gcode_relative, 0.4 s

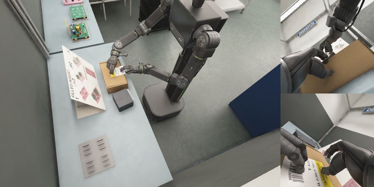R 577 1 965, 34 53 -78, 40 67 62, 33, tips 6 16 104, 20 62 105, 5 62 106, -8 34 55, -18 32 50. L 490 -14 919, 86 -13 -49, -49 -4 -87, 30, tips 13 -27 104, 21 -69 106, 6 -70 106, -9 -35 55, -18 -33 48. Base. Camera 680 694 1839, -23 -45 -86, -94 35 7

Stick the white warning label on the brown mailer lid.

T1 G91 G1 X26.9 Y-1.6 Z-1.3 A0.0 B0.0 C0.0 S44.9
T1 M100 (thumb) 5.7 -0.2 0.2
T2 G91 G1 X-29.3 Y7.4 Z18.5 A0.0 B0.0 C0.0 S12.6
T2 M100 (ring) -0.2 -1.2 -0.2
T2 M100 (little) 0.4 0.0 -1.1
M100 (base) 0.4 0.1 0.0
